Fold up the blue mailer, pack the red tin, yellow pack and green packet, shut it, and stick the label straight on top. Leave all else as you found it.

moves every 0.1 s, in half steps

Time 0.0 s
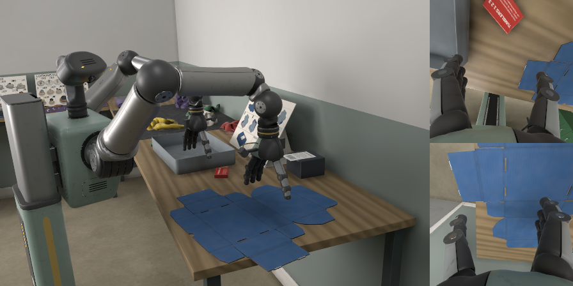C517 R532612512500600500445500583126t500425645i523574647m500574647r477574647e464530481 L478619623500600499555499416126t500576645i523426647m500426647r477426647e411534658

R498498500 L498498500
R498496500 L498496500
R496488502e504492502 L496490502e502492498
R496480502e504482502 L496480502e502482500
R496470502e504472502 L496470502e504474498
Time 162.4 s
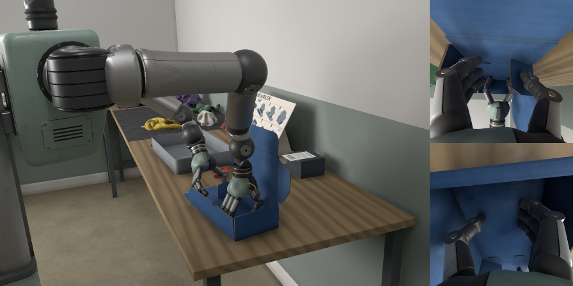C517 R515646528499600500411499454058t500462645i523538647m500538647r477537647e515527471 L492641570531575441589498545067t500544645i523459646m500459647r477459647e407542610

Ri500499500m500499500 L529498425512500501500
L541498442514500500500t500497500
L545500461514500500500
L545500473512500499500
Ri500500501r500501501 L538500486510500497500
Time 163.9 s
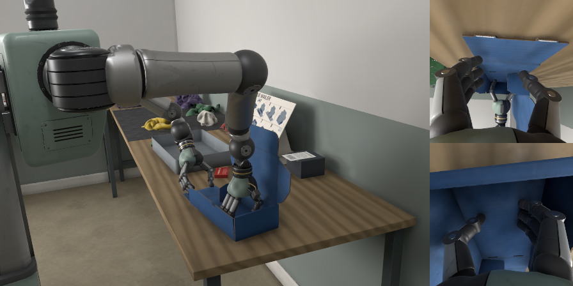C517 R515646528499600500411499454059t500461645i523537647m500537647r477537647e515527471 L480641587531574441589500545065t500542645i523459646m500459647r477459647e398539613

hold
hold
hold
Rt500494501
Ri500501501 L502500498
L504502498
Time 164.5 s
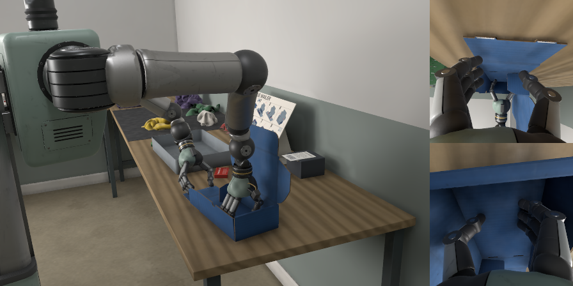C517 R515646528499600500411499454059t500461645i523537647m500537647r477537647e515527471 L480641587531574440589499545065t500542645i523459646m500459647r477459647e398539613

hold
Rr500502501
Rr500502500
hold
L479498492
Rt500493501i500502501 L438496477
Rm500501501 L426496459
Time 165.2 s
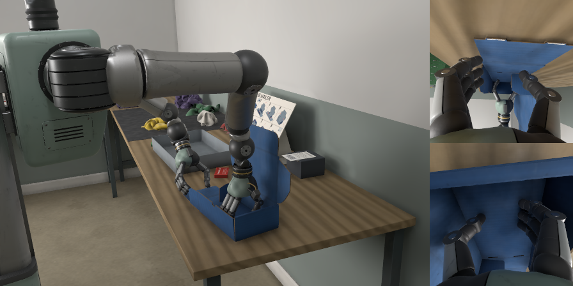C517 R515646528499600500411499454059t500462645i523538646m500538646r477538646e515527471 L474641585531574441589500545065t500542645i523459646m500459647r477459647e392538614

Ri500501501r500502501 L452496442
L495498435
L531502437
L558504464
L574504505
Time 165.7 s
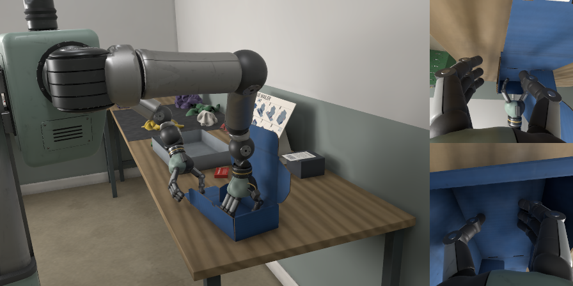C517 R515646528499600500411499454059t500461645i523538646m500538646r477537646e515527471 L474641570531574440589499545065t500542645i523459646m500459647r477459647e391540614

L578502523e570504486
Ri500502501 L581500515e571504482
L577500493502498502500e571506480
Rt500492501 L570502468503498506500r500503500
Rr500503501 L560502451505500511500r500505500
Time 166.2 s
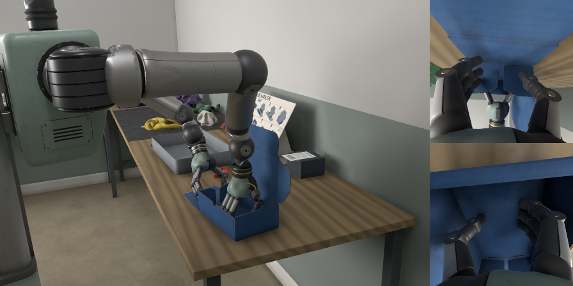C517 R515646528499600500411499454059t500461645i523538646m500538646r477538646e515527471 L494641571529575441589501545065t500542645i523459646m500459647r477456647e410542609

L548502437504500515500r500505500
L528502433504500517500r500504500
L512502435502500518500t500501500r500502500
L498502447500500514500
L487502458r500499500
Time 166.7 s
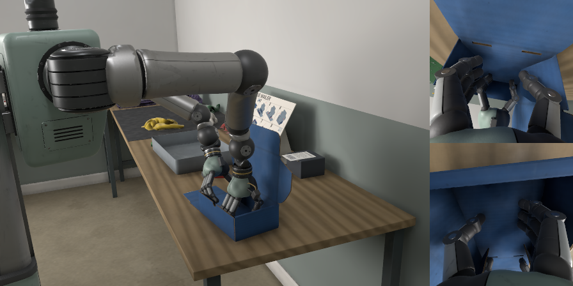C517 R515646528499600500411499454059t500461645i523538646m500538646r477538646e515527471 L500642555518580442588513546065t500542645i523459646m500459647r477462647e422542603

L485502488500502498500r500498500
Rt500492500 L494500534501500492500t500501500
L493498564501500488500r500498500
Rt500493500 L483496577499500488500r500498500
L471492577497500488500r500497500
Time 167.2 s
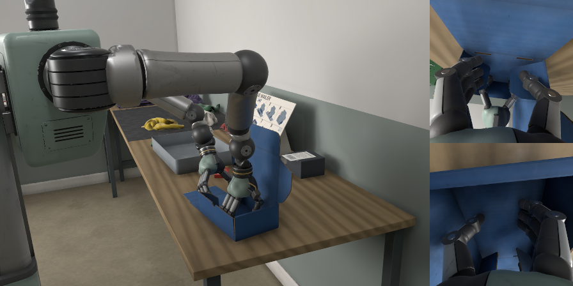C517 R515646528499600500411499454061t500460645i523538646m500538646r477538646e515527471 L497641564524578443589506545065t500543645i523459646m500459647r477460647e415542606

L461490578497498490500r500498500
Rt500495501 L455490577495496491500r500499500
L451488575494492497500
L449482573491478507500
L450476567488462521500
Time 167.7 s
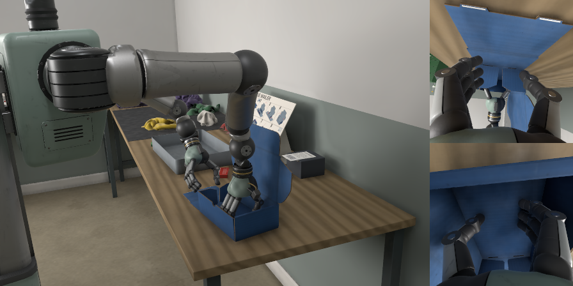C517 R515646529499600500411499454061t500460644i523538646m500538646r477538646e515527471 L484637585532575441585505553066t500543645i523459646m500459647r477459647e399539613

Rt500496501 L446474566486450531500e438480515
L446472564486446533500e440476513
L458478550487458527500e457484507
L481490522492482513500e484496500
Rt500497502r500503502 L498498504
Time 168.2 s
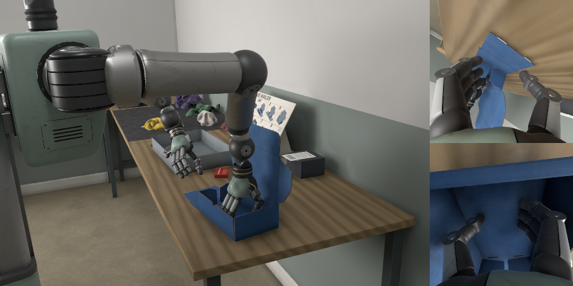C517 R515646529499600500411499454060t500460645i523538646m500538646r477538646e515527471 L473632599536576446556529578066t500543645i523459646m500459647r477459647e386535615

hold
Rr500502502
Rm500500501
R496526496t500499500i500499501m500499501r500499501 L500500502498496502500t500498500i500502500m500502500r500502500
R496498496500500498500t500505499i500495500m500495500r500495500 L493498509487478511500t500495500i500505500m500505500r500505500
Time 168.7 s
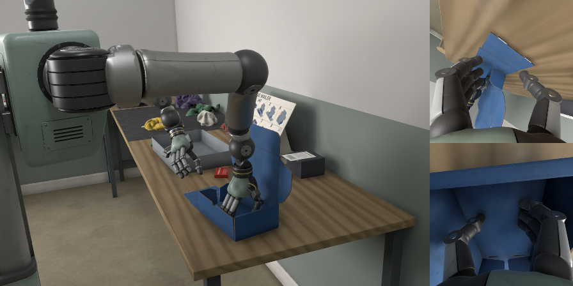C517 R515646529499600500411500454060t500461646i523538647m500538647r477538647e515527471 L473632599536576446555530578066t500543645i523459646m500459647r477459647e385535615

R494466497t500509499i500491500m500491500r500491500 L486496517475462521500
R492434501t500512499i500489499m500489499r500489499 L480494518469456527500t500495500i500505500m500505500r500505500
R484416500500498498500t500505499i500497499m500497499r500497499 L476496515465454526500i500501500m500501500r500501500
R466416502t500516496i500492498m500491498r500491498 L476506513459458523500t500490499i500505500m500505500r500505500
R447424506t500501500i500498500m500498500r500498500e493450505 L482516514455462523500t500498500i500501500m500501500r500502500
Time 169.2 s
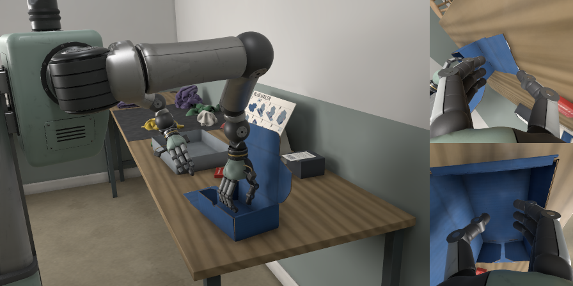C517 R511630529501600500412501453040t500471644i523529646m500529646r477529646e517516468 L468632605542567438513563577054t500536645i523464647m500465647r477464647e380539615

R432452512502500498500t500503501i500496501m500496501r500496501e486466518 L488526515453466521500t500494500i500504500m500504500r500504500
R424478517502500496500t500501501i500500501m500500501r500499501 L488530513454470519500t500502501i500499500m500499500r500499500
R426502516503500494500t500512497i500494499m500494499r500494499 L493518507471482511500r500499500
R434518513503500494500t500500501i500498500m500499500r500499500 L496506500t500503500i500499500m500499500r500499500
R459538503t500498501m500499500 L498498496
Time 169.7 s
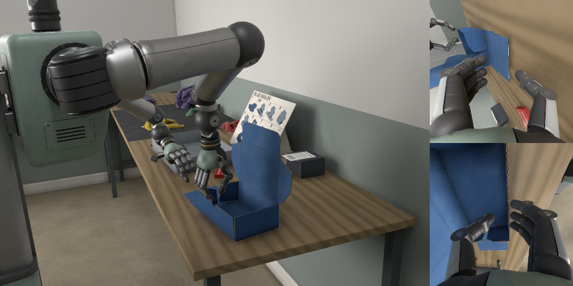C517 R492625534505600502412505453026t500480643i523523646m500523646r477523646e512513474 L466637608548552429489584554051t500535645i523466647m500466647r477466647e385548612

R484552498
R500558496
R500556496
R500534498
hold
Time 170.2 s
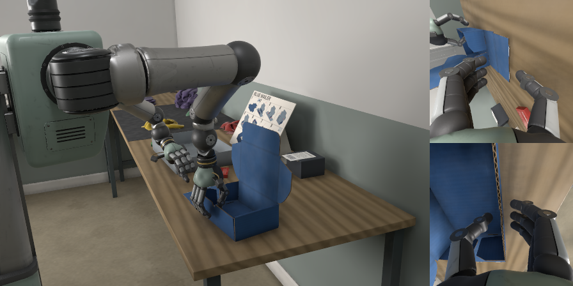C517 R491639534505600502412505453032t500475645i523524647m500524646r477524647e511522478 L466637608548552429489583554052t500536645i523466647m500466647r477466647e385548612

R498498498
hold
hold
hold
L498498496
hold
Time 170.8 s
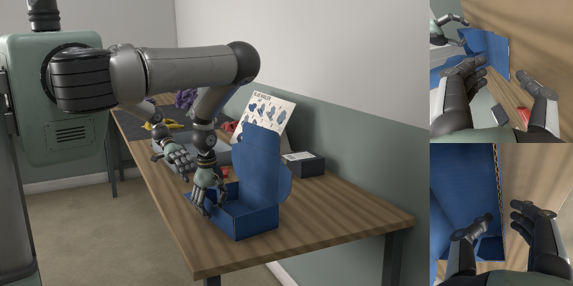C517 R491639534505600502412505453032t500475645i523524647m500524646r477524647e511522478 L466637608548552429489583554052t500536645i523466647m500466647r477466647e385548612

hold
L498498496
hold
L498498496
Rt500504500i500497500m500497500r500496500
R498500496t500505500i500495500m500495500r500495500
Rt500505500r500495500
Rt500505500i500495500m500495500r500495500
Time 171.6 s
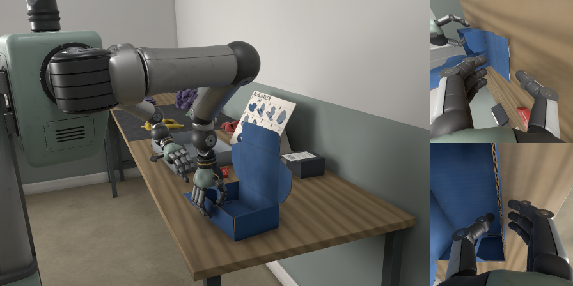C517 R490639534505600502412505453023t500479645i523520647m500520646r477520647e511522477 L466637607548552429489583554052t500536645i523466647m500466647r477466647e384548612

R498498498t500505500i500495500m500495500r500495500
Rt500505500i500495500r500495500
Rt500505500i500495500m500495500r500495500
Rt500505500i500495500m500495500r500495500
Rt500505500i500495500m500495500r500495500
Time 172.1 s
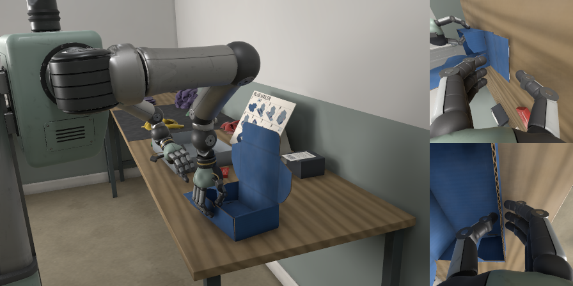C517 R490639534505600502412505453010t500485645i523513647m500513647r477513647e511522478 L466637607548552429489583554052t500536645i523466647m500466647r477466647e384548612

Rt500505500i500495500m500495500r500494500
R501494494504500500500t500505500i500495500m500495500r500494500
R503484490511500505500t500505500i500495500m500495500r500494500
R506476487517500510500t500505500i500495500m500495500r500495499
R508470483521500510500t500505498i500498499m500498499
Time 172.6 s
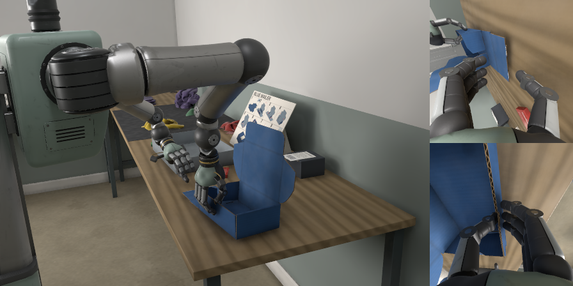C517 R491635532500599511411505454000t500490646i523507647m500508647r477508648e515521471 L466637607548552429489583554052t500536645i523466647m500466647r477466647e384548612

R508468481525500513500t500515492i500494497m500493497r500491496
R508468479527500513500t500524485i500489494m500489494r500486493e536490414
R508470479525500513500t500527483i500488494m500487493r500483491
R508472481521500510500i500487494m500486493r500483491
R504480484515500508500r500484492
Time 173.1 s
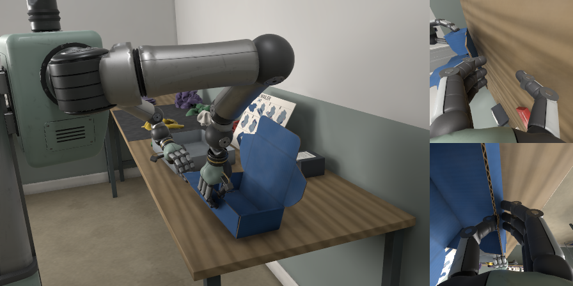C517 R493627528490594532411506455000t500492644i523507646m500507646r477506646e524518448 L466637607548552429489583554052t500536645i523466647m500466647r477466647e384548612

Rm500487494r500485493
hold
hold
hold
L522508470511498507500
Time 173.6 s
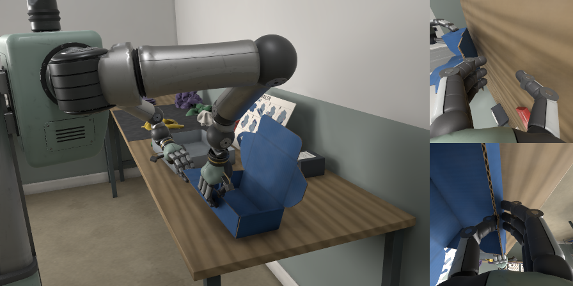C517 R493627528489594533411505455000t500492644i523507646m500507646r477506646e525519445 L466637607548553430488583555052t500536645i523466647m500466647r477466647e385548612

R500498496 L547516445519498510500
L555512440515498508500
L554504450506500503500
L551502456496502498500
R498500500 L547498459489502493500
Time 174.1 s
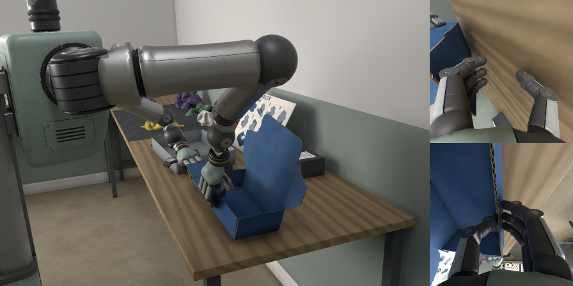C517 R494627528489594534411505455000t500492644i523508647m500507646r477505646e525519445 L481640593546558433486579559052t500536645i523466647m500466647r477466647e389551611

R494506497 L539496458483502490500
R493512493i500484492r500487494 L531496459481504490500
R495508493 L515496474487502492500
R498502496
hold
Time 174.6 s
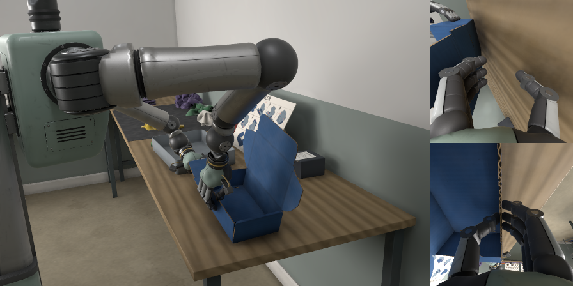C517 R493629528489593534411505455000t500492644i523508647m500507646r477505646e525520445 L486639587548548426492586550052t500536645i523466647m500466647r477466647e394556608

L498498498r500499500
R498500496500500500500t500520489i500487494m500490495r500490495
Rt500507497i500496498m500496499r500497499
Rt500499500i500501500m500501500r500501500
hold
Rt500499500i500501500r500501500
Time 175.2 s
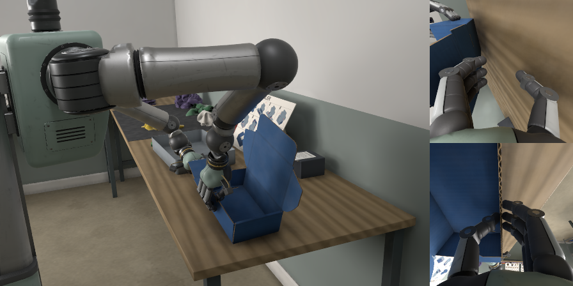C517 R493629527489593534411505455001t500490645i523510647m500508646r477507646e525520445 L486639587548548426492586550052t500536645i523466647m500466647r477466647e394556608

Rm500501500
Rt500498500i500503500m500503500r500503500
Rt500493500i500506500m500508500r500508500
Rt500487499i500509499m500510500r500511500
Rt500487500i500511499m500512500r500513500
Rt500487500i500512499m500512500r500513500
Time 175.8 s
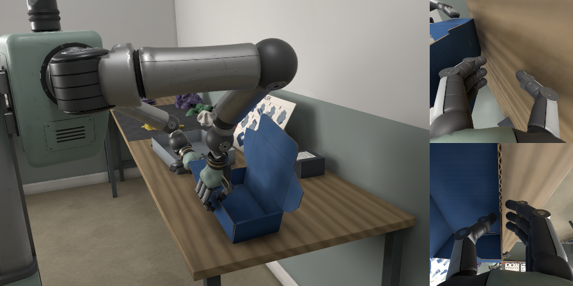C517 R493629527489593534411505455020t500480644i523518646m500518646r477517646e525520445 L486639587548548426492586550052t500536645i523466647m500466647r477465647e394556608

Rt500488500i500512500m500512500r500513500
Rt500488500i500512500m500512500r500513500
Rt500487500i500512500m500512500r500513500
Ri500510500m500510500r500510500
Ri500506500m500506500
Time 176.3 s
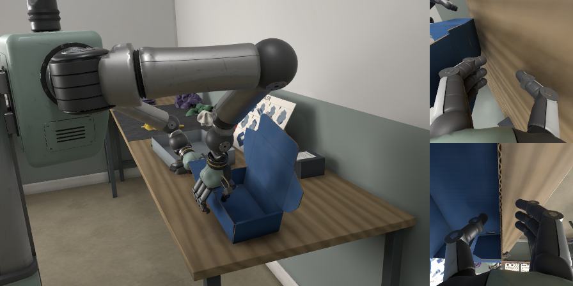C517 R493629527489593534411505455053t500464645i523535646m500535646r477535646e525520445 L486639587548548426492586550052t500536645i523466647m500466647r477465647e394556608

hold
hold
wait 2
R500494496
R503470488
R508444479
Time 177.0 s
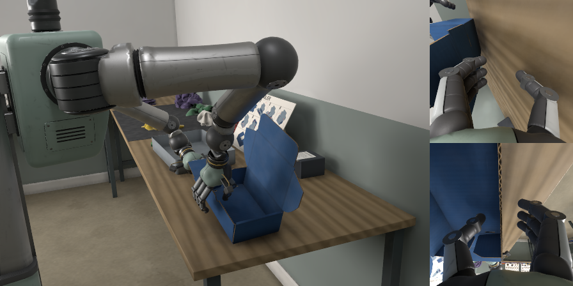C517 R493627526489593534411505455058t500461645i523537646m500537646r477538646e525519443 L486639587548548426492586550052t500536645i523466647m500466647r477465647e394556608

R521436472498502500500
R540446468494504501500
R570474472490508503500e498470480
R591504478488510503500
R583538496490506501500
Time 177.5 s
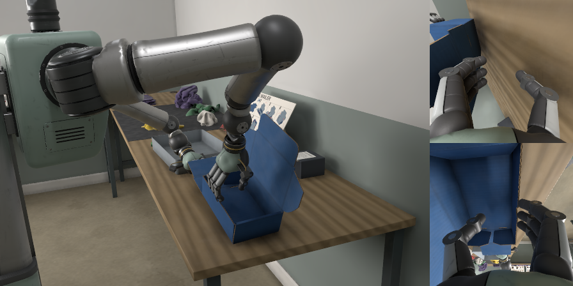C517 R508617520489595528408502460058t500461645i523537646m500537646r477538646e526510436 L486639587548548426492586550052t500536645i523466647m500466647r477465647e394556608

R559562511
R528572517
R506570517
R494560515498500498500
R490550513494500497500e490530549
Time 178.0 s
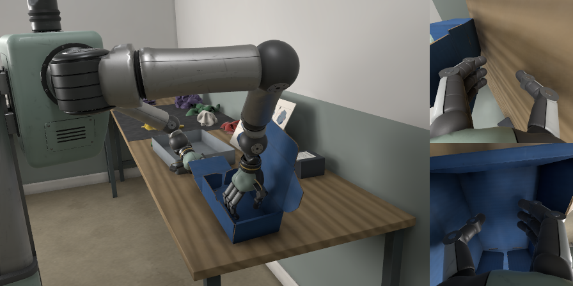C517 R515635524489596525408500460058t500461645i523537646m500537646r477538646e525522444 L486639587548548426492586550052t500536645i523466647m500466647r477465647e394556608

R491538511491500495500e486518551
R493528509489502493500e486516553
R495526507485502492500e481512560
R495524506481500492500e476512570
R495526506477500489500 Lr500499500
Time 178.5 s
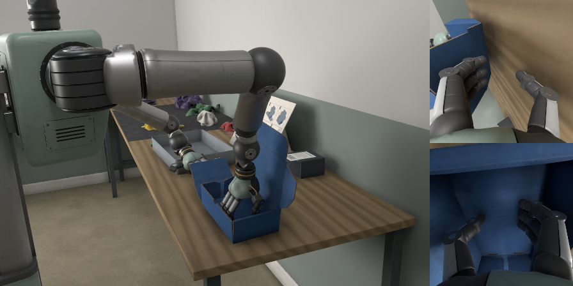C517 R514644527494599512408500461058t500461645i523537646m500537646r477538646e521525459 L486639587548548426492586550052t500536645i523466647m500466647r477466647e394556608

R495528506475500487500i500500501 Lr500499500
R496528504485500490500
R498528500
hold
Rm500500501 Lr500498500
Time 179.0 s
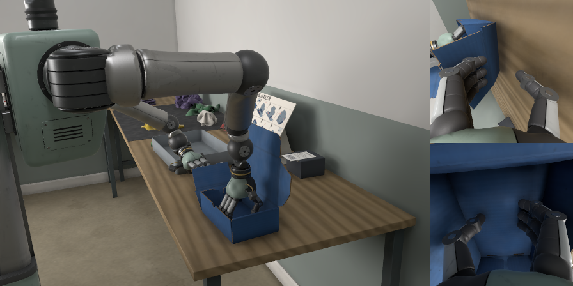C517 R514646528500600500408500460059t500461644i523537646m500537646r477538646e515527470 L486639587548548426492586551052t500536645i523466647m500466647r477466646e395556608

R498528498500500498500t500499501
Ri500500502
Ri500500502m500500502r500499502
L502496496500502500500
L505486478500506502500
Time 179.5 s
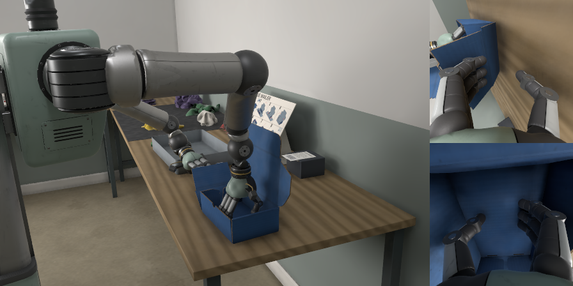C517 R514646528499600499408499460059t500461645i523538646m500538646r477538646e515527470 L486639587548547426492586550052t500536645i523466647m500466647r477466646e395556608

Rt500498501 L509476459502508502500
L510472447504508500500
L508472447502508500500
L512474447
L516478446502502500500r500498501
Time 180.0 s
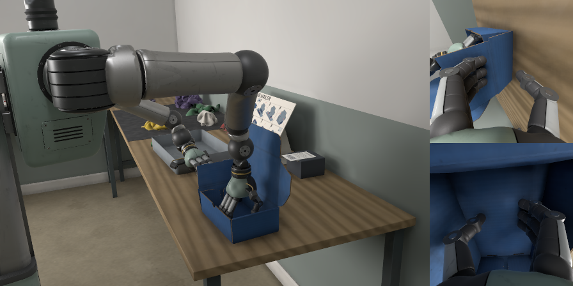C517 R514646528499600499408499460058t500462645i523538647m500538647r477538647e515527470 L488632574543549424495585552052t500536645i523466647m500466647r477466646e393554609

Rt500497501r500499501 L514482445504500500500e494496503
L514480449506500501500r500498501
L513482453510498501500
Rm500501501 L513486455514498504500
Ri500501501 L511494461521496507500i500494501r500501499
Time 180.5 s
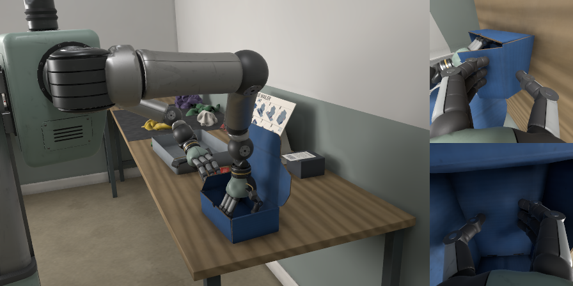C517 R514646528499600499408499460058t500461645i523537647m500537647r477538647e515527470 L491628561543555428493581558052t500536645i523470645m500466647r477464647e392552610

R498530498 L507502471527494507500i500493502
Rt500496501r500498501 L505508478531494508500
L506510483531492508500i500495501
L506512485531492508500
L504514486532492506500
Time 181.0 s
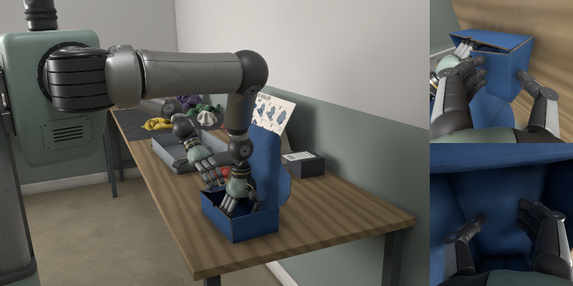C517 R514646528499600500408499460059t500461645i523538647m500537647r477538647e515527470 L493630556542575449484562577052t500536645i523463647m500466647r477465646e394550610

Rt500496500 L505516489532492504500
Ri500501500 L505516491532492506500i500501500
Rt500495500 L505516491531492508500
L507518491531490512500i500503500e558496487
L509518493531490514500i500504500
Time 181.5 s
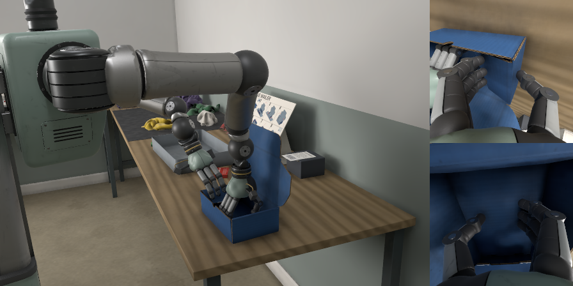C517 R514646528499600500408499460059t500461645i523537646m500537647r477538647e515527470 L493634554540588475474537589053t500536645i523462647m500466647r477465646e403550608

L509516493529492511500
Rm500502501 L505510494517494508500i500504500
L502506498i500504500
L502504500502500500500
Rt500495501 Lt500498500
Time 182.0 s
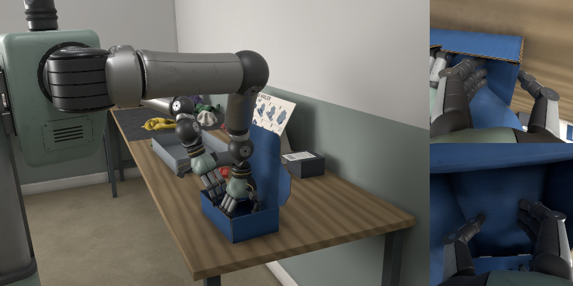C517 R514646528499600500408499460059t500461645i523537646m500537646r477538647e515527470 L494635553536593489469523592054t500538645i523464647m500466647r477465646e412550606

Li500504500
Ri500502501 L502504502t500499500i500502500m500502500r500501500
L502508504504498502500t500500501i500501500m500505500r500505500
L501510506507496505500
L501510506509496505500m500505500r500505500
